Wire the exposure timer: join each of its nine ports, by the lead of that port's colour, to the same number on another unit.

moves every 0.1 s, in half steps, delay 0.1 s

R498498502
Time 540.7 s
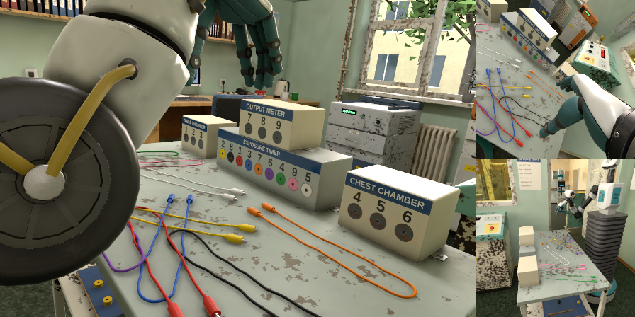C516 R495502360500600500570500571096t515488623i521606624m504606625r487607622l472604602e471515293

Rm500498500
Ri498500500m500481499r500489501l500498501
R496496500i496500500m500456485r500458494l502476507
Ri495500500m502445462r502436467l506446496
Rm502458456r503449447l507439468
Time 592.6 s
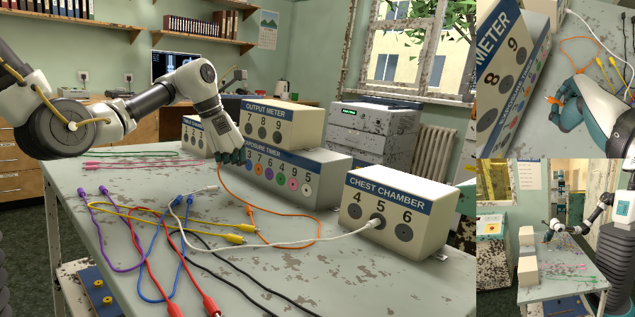C516 R502555447513581558555542428000t518536605i518557607m507545563r490543556l478542551e427529382

hold
hold
R510510505
R523524512
R532542523
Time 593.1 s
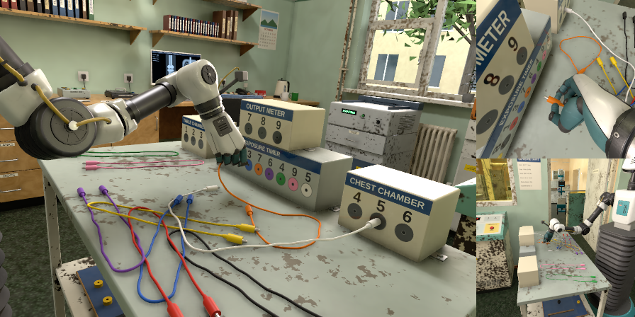C516 R502556447513581558555542428000t518536605i518557607m507545563r490543556l478542551e427529383

R534548529
R526544528
R518530522
R507514511
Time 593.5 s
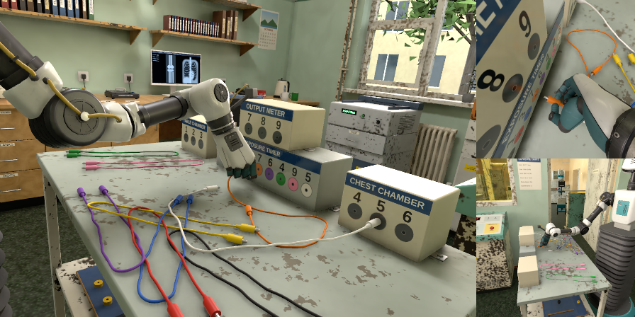C516 R509566453513581558555542428000t518536605i518557607m507545563r490543556l478542551e428526389

hold
hold
hold
hold
hold
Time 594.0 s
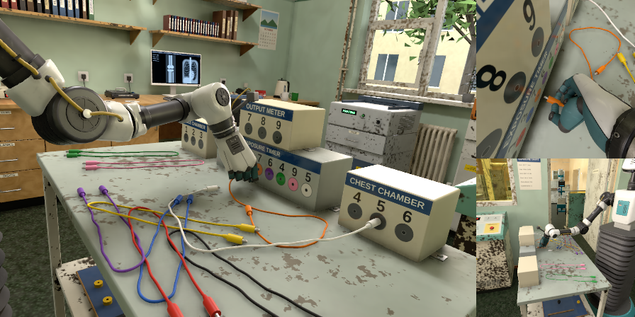C516 R510568454513581558555542428000t518536605i518557607m507545563r490543556l478542551e429525391

hold
R502496502
R505496506
R507498509
R507498509
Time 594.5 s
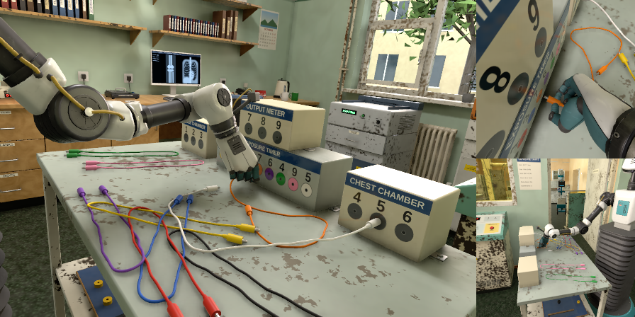C516 R511568455513581558555542428000t518536605i518557607m507545563r490543556l478542551e429524392

R507496507
R505494506
R504492504
R502492502
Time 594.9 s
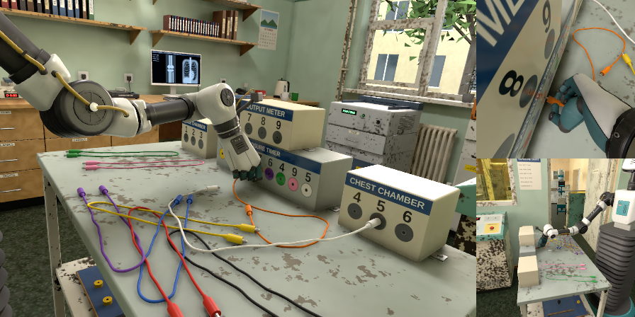C516 R513568456513581558555542428000t517536605i518557607m507545563r490543556l478542551e430522394

R502490500
R502488500
R504490500
R504490502500500500500t506522487i506478483
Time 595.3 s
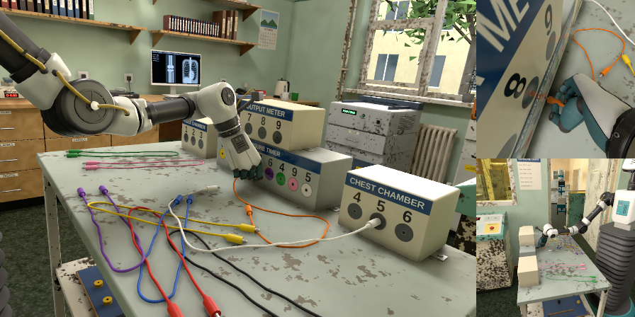C516 R513567456513581557555542428000t517536605i518557608m507545563r490543556l478542551e430522395

R507488507498506502500
R509488511496514504500
R513488513498514504500
R515488513500508502500
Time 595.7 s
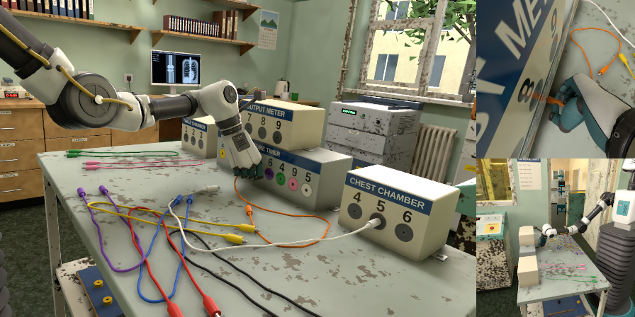C516 R514567457514582555551542425000t517535606i518557608m507545563r490543556l478542551e431519398

R517488511
R519488514t505522485
R517488513500500498500
hold
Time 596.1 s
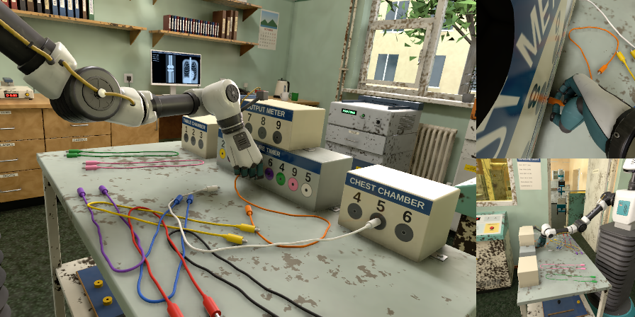C516 R515567458515582555548542423000t515536605i518557608m507545563r490543556l478542551e432517401

hold
hold
R500492504
R494492499
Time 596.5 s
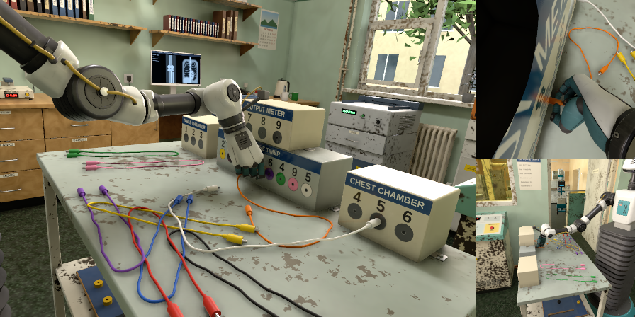C516 R515567458515583554548542423000t514536605i518558608m507545563r490543556l478542551e433516401

R492494497
hold
hold
hold
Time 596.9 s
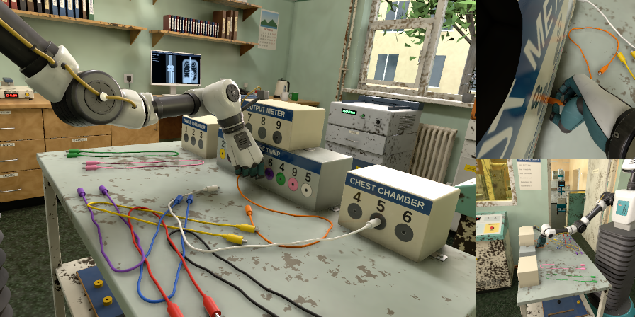C516 R515567458515583554548542423000t516536605i518557608m507545563r490543556l478542551e432518400

Rt502512493i502487493
Rt499500500i500499500
Rt499498500i498501500
Rt499495501i495503498
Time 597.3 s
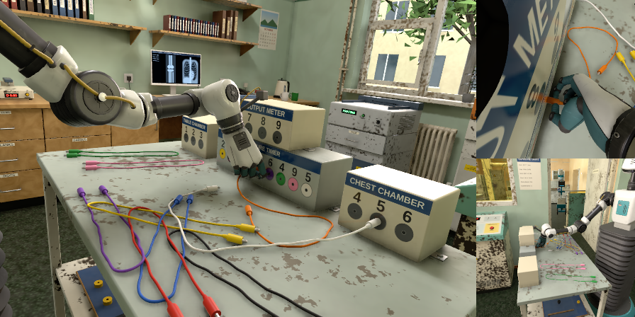C516 R515567457515583554548542423001t517536605i523558609m507545563r490543556l478542551e432518400

Rt500493501i498506498m500499503r500499502l500499501
Rt501494501i499506499m500500506r500497503l501497503
Rt502498500m500500506r500498506l500499504
Ri499501500m500500506r500499504l500499503
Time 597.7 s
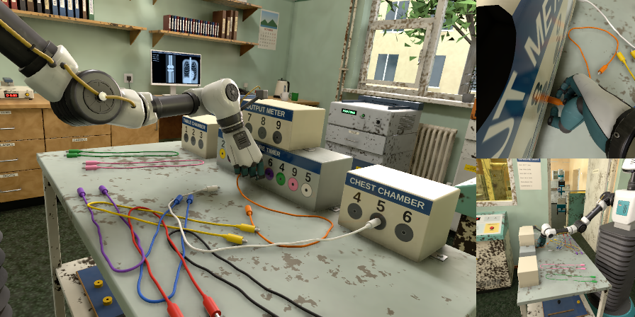C516 R515566458515582555548542423011t516529607i518564607m507544566r490542557l478541552e432518400

Rm500500505l500499506
Ri500499500m500499504r500500502
Rm500500503
Rr500500502
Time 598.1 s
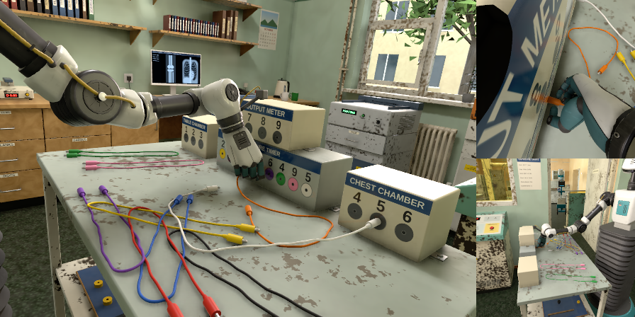C516 R515566458515582554548542423011t518529606i517565607m507543573r490541562l478539559e432518400

R498494498r500500502
R496492498r500500502
R495482490500498500500r500500502l501500500
R492464477500494500500
R481448462498482498500
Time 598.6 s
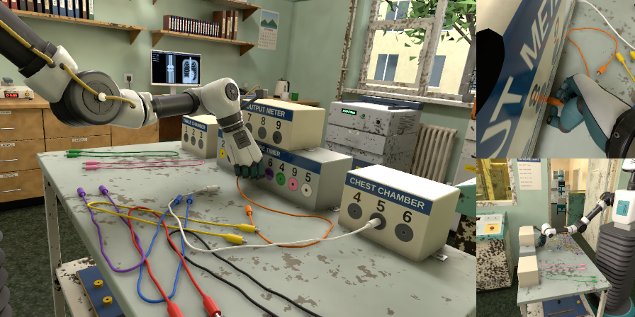C516 R514565457515582555548542423010t518529606i517565608m507544574r490540565l478539559e432518399

R462444455494468496500
R442450451493454493500
R422470455491440489500
R407490460491430487500
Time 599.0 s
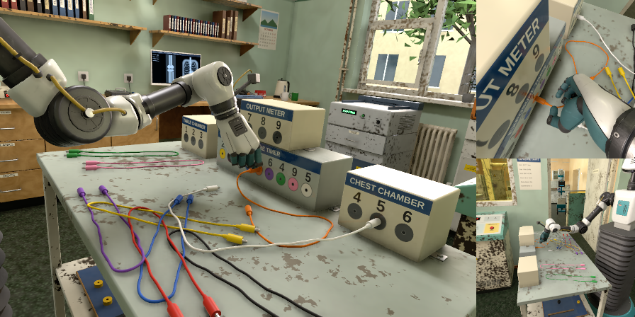C516 R510557450509584554560539430010t518529606i517565608m507544574r490540566l479539559e431525386

R399498463493424487500
R400498467495424486500
R400498467497424486500
R400498467499424484500
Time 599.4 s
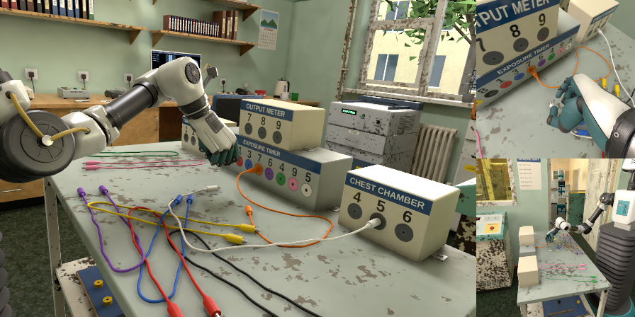C516 R489555441489587548591528470010t518529606i517565608m507544574r490540566l479539559e424533364

R398496467501424484500
R400498467503426486500
R400498467505426486500
R398504469507424487500
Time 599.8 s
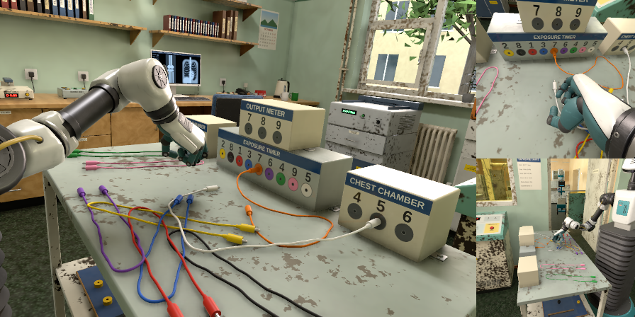C516 R469555434476589539596517520010t518529606i517565608m507544574r490540566l479539559e421532341

R398516469509424487500
R402530470509426489500
R412542472511434493500
R427544480510444495500
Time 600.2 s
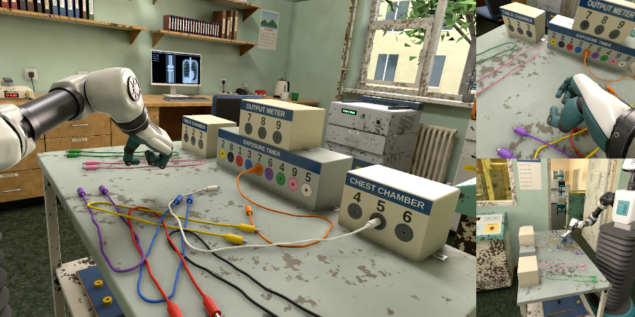C516 R448558427467590528575507566010t518529606i517565608m507544574r490540566l479539559e421522320

R447538485508458497500
R465526491506472497500
R482512496
R494502501500496500500
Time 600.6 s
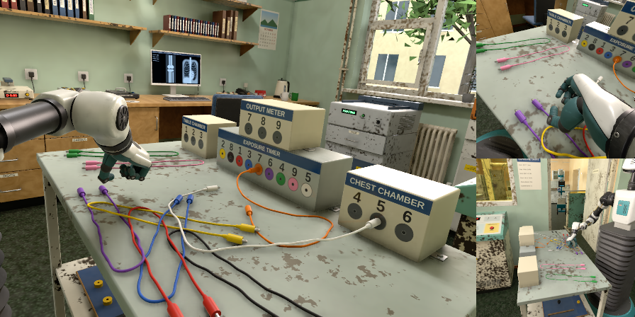C516 R436565422462590522551500586010t518529606i517565608m507544574r490540566l479539559e418519314

hold
hold
hold
hold
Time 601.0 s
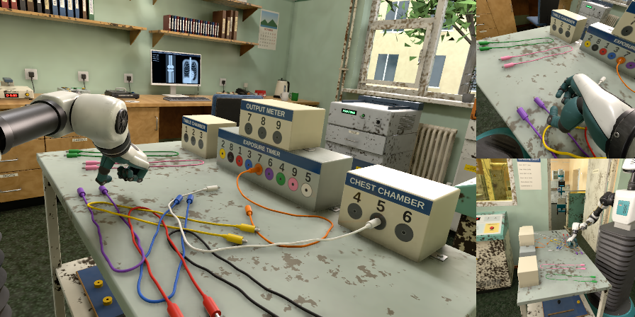C516 R436566422462590522549500587010t518529606i517565608m507544574r490540566l479539559e418519314

R500500504
hold
hold
hold
R487506511t500498500i500502500
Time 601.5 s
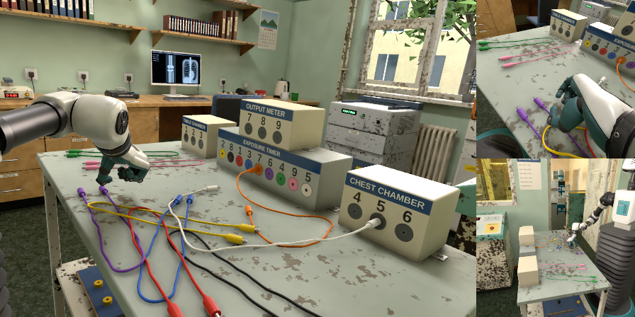C516 R436566423462590522549500587010t518529606i517565608m507544574r490540566l479539559e418520314

R474516518
R464524523
R462526523
R470528518
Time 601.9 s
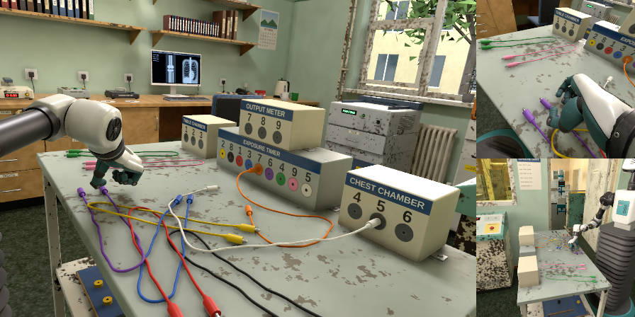C516 R432569425462590522549500587013t518527606i517567608m507544574r490540566l479539559e407527319

R481528512
R492522505
R496514504
R498506502
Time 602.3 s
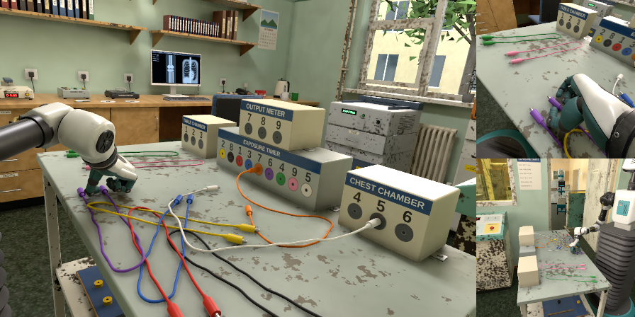C516 R428575427462590522549500587013t518527606i517567608m507544574r490540566l479539559e397533325

hold
hold
hold
R500498502
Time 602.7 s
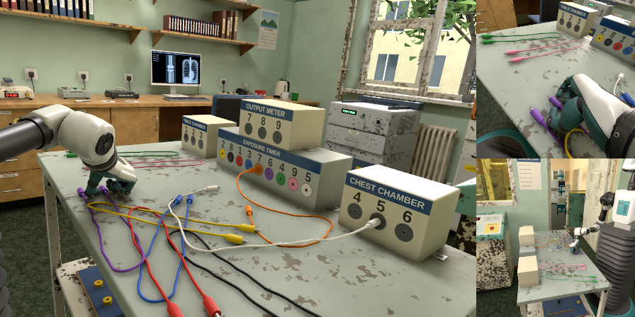C516 R427576428462590522549500587013t518527606i517567608m507544574r490540566l479539559e396533325

Rt500505500i500495500
hold
hold
Ri501495500
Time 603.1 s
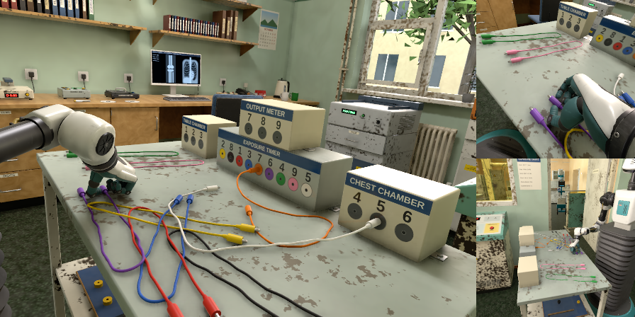C516 R428576428462590522549500587007t518531606i518563608m507544574r490540566l479539559e396533325

Rt500501500i501495500
Rt500498500i500498500
Rt501507496i501493495m500500499r500500499l500500499
Rt502517491i503485490m500500497r500500497l500500498
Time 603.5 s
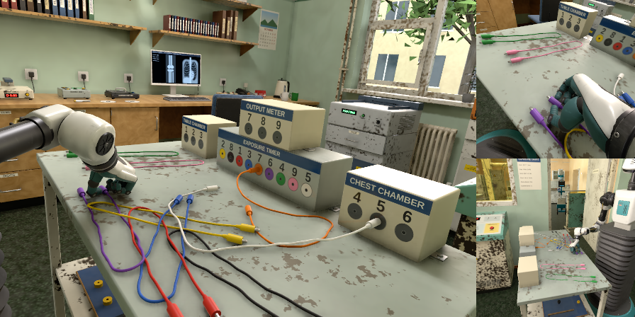C516 R428576428462590522549500587006t518531606i518560608m507544574r490540566l479539559e396533325

Rt503524486i505480486l501500497
Rt503521488m500500497r500500497
Rt503523486i505479487m500500497r500500497l501501497
Rm500500497
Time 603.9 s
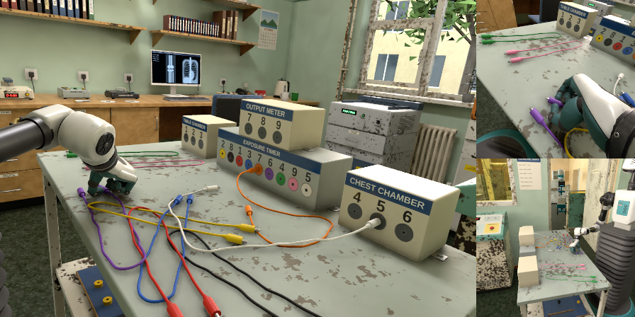C516 R428576428462590522549500587001t518535606i519558606m507544571r490540562l479539556e396533325

Rt503523485i505479485m500500497r500500497l500500498
Rt503523484m500500497r500500497l500500498
hold
R498494502i505478484m500500497r500501498l500501498
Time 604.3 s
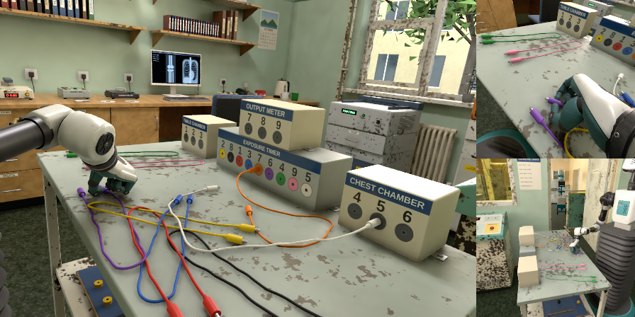C516 R428576427462590522549500587001t518535606i518558608m507544567r491540559l479540554e396533325

R500474502500504500500
R504448502498512502500
R520426504496526504500i505478483m500501498r499501499l500501499
R542418508492540505500
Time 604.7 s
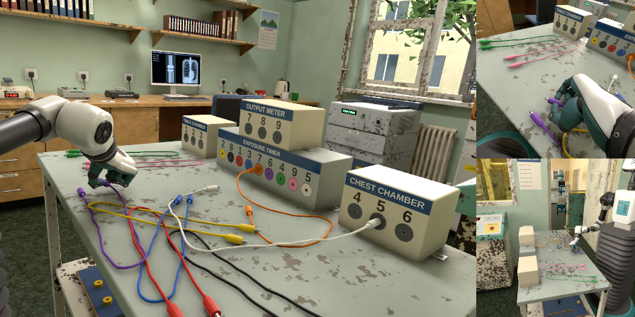C516 R428569428463590523554501584000t518536606i518558608m507544564r491541557l479540552e397533325

R571428512491554509500
R593444516489564511500r500501499l500501499
R605466515491568513500
R605480517493570515500
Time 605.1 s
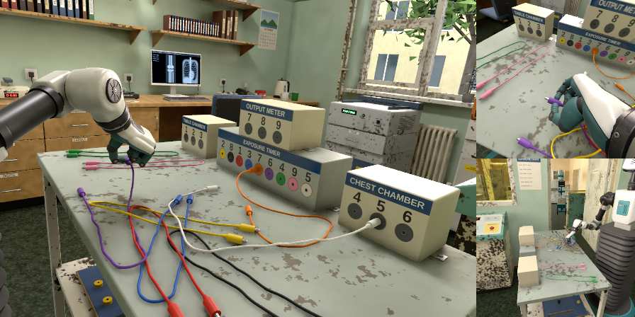C516 R443556430467589531581510558001t518535606i518558608m507545563r490542556l478542551e406532328

R603492515495570516500
R601496515495570516500
R603498515497570516500
R603498515499570516500
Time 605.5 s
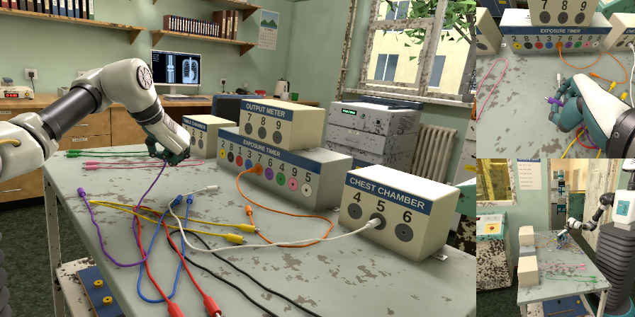C516 R465555433475587542597521514001t518535606i518558608m507545563r490542556l478542551e417533338

R603498515501572514500
R601498515503570514500
R599500516505570514500
R601502517507570513500
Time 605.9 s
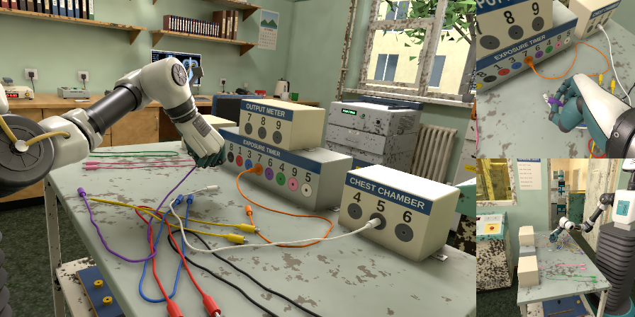C516 R486555436488584552589532468001t518535606i518558608m507545563r490542556l478542551e424533353

R601510521509568513500
R598520524509562511500
R584536531507548507500
R565550534504532502500
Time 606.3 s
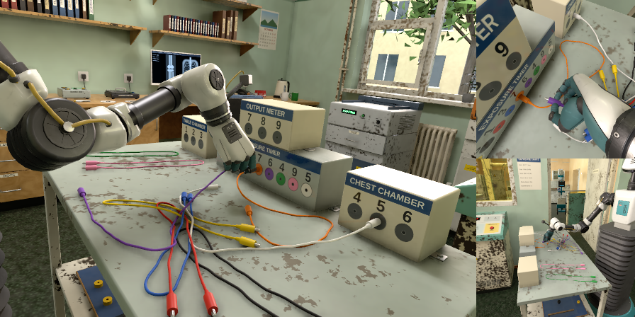C516 R505557440504581558567541438001t518536606i518558608m507545563r490542556l478542551e432528370

R541548532502516500500
R526536522502508500500
R511518511
hold
